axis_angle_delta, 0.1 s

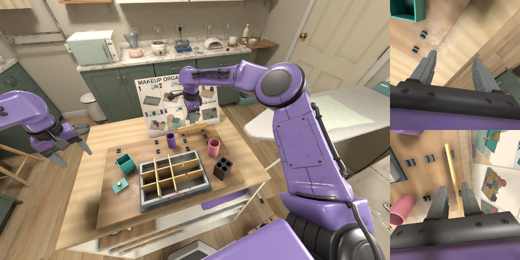R 624 -211 125, 1 0 -100, 100 -8 1, 28. L 538 252 167, 0 0 -100, -38 92 0, 66. Base. Camera 125 -30 586, 65 -26 -71, -37 -93 0

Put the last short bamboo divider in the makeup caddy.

right position: -0.1 0.0 -3.1; rotation: -0.23 -0.01 0.97 0.1
left position: 0.0 0.0 0.0
base: 0.0 0.0 0.0
